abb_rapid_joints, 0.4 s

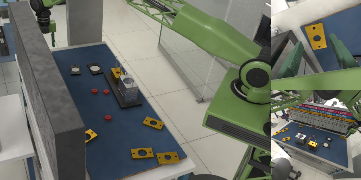R joints 1 71 54 4 60 40, 1118 -8 67, -6 6 -100, -68 -73 0, 63. Torso joints 813. Base. Camera 83 1128 973, 31 -72 -62, -88 -46 9
MoveAbsJ [1.1,70.7,53.5,3.7,59.6,39.7], vmax, fine, tool0;
g_MoveTo 62.7;
Set_torso [812.8];
Set_base [0.0,0.0,0.0];

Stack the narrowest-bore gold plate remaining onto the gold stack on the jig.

MoveAbsJ [1.1,71.7,53.8,3.8,58.2,39.7], vmax, fine, tool0;
